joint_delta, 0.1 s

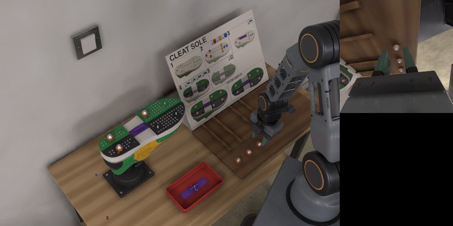R joints 40 26 139 1 14 -111, 283 -187 60, 1 0 -100, -94 34 -1, 33. Torso joints 516. Camera 141 633 1118, 34 -54 -77, -85 -52 -1

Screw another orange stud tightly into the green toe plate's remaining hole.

R498500499488502513500
